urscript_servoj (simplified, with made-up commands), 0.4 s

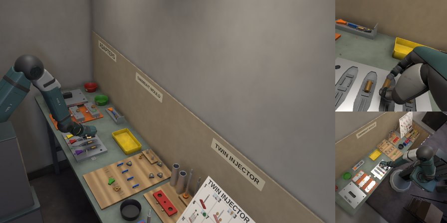R joints 74 39 128 -31 37, 228 -478 54, 40 -10 -91, -22 -98 1, 9, tips 15 30 124, 15 64 125, 6 44 63. Torso joints 628. Base. Camera -900 -74 1069, 63 -53 -57, -58 -81 12
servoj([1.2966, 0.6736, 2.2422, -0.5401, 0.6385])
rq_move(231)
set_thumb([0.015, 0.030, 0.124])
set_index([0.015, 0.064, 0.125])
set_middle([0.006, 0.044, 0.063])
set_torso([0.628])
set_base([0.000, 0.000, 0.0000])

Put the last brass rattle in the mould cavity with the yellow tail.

servoj([1.1520, 0.7374, 2.0991, -0.4267, 0.5665])
rq_move(255)
set_thumb([0.016, 0.040, 0.122])
set_index([0.016, 0.055, 0.122])
set_base([0.000, 0.000, 0.0001])
